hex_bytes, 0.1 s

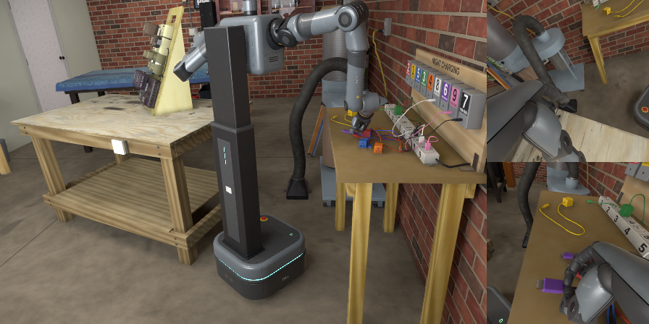R 455 546 1526, -39 90 18, 57 8 82, 0, tips 17 37 107, 24 51 108, 6 45 64, -13 42 57. L -190 326 2200, -14 98 -16, -93 -18 -31, 71, tips 17 13 122, 29 -104 124, 6 -44 75, -13 -40 67. Base. Camera 1438, -3 39 92, 100 8 0

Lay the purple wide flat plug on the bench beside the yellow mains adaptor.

85A8747557BE840888FFF80080080080080080080080080080080080080080080080080080043F800800800800800800800800800800800800800800800
